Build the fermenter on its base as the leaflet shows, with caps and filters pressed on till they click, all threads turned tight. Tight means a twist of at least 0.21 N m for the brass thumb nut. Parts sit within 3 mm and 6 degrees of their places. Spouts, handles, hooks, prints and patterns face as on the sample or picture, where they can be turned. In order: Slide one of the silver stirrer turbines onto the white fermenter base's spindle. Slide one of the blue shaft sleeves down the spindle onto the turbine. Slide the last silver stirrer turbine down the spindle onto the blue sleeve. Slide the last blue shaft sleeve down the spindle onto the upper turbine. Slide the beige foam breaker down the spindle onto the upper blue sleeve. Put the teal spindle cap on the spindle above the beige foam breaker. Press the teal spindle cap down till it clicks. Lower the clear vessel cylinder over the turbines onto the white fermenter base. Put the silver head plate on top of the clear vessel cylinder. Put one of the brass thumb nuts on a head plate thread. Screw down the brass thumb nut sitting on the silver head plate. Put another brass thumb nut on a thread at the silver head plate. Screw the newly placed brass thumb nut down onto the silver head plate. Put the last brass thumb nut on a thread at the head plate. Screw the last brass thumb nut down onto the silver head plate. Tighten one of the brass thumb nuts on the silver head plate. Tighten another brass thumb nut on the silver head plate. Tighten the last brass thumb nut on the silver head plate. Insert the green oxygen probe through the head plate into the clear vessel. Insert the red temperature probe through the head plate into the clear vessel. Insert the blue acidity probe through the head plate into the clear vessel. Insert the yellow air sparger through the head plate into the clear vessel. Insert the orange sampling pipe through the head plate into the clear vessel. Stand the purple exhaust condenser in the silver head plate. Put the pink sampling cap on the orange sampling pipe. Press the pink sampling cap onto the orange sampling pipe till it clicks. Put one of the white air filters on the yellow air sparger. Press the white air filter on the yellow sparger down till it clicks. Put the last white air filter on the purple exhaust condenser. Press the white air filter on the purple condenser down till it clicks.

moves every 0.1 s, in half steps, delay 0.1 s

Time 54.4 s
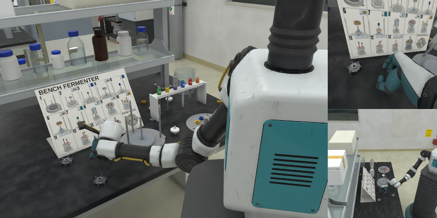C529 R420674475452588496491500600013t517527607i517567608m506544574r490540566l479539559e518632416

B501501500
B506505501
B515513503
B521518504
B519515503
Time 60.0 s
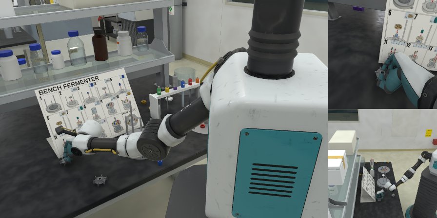C529 R393677471456587480458500591004t518532607i518559609m506544570r490540562l479539555e491619416

R534438521500510500500m500500497r500501498l500501499
R553436533497518499500t500503498i501495497l500501499
R570436542497524499500m500501498r500501498l500501498
R581438549496528500500t500504497i501494496m500501498r499501498
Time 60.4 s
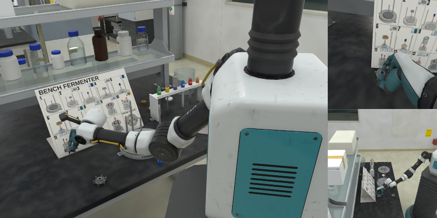C529 R402664478454587484468501595004t518532607i519559609m506544566r490541559l479541553e503624421

R587442550495530499500t500505497m500501497r499501498l500501498
R588444549495532499500t500506497i501493496r500501498
R589444546495534499500r500501498
R591446543496536500500m500500499l500500499
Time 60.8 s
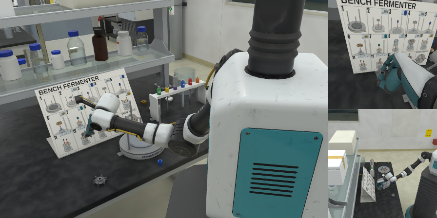C529 R420654488452587491490505599005t518532607i519559608m506545563r490542557l478542552e517625431

R595448541496538500500
R595452536496540500500
R591454531496540500500
R590456525497540499500
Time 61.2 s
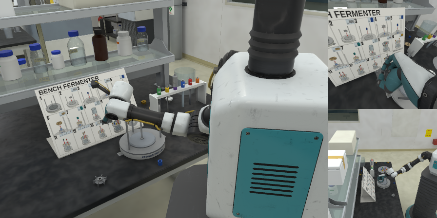C529 R438644496450586502516508598005t518532607i519559608m506545563r490543556l478542551e531621441

R591460519499540498500
R590466513501540497500
R590474509504538495500
R580486505506532494500
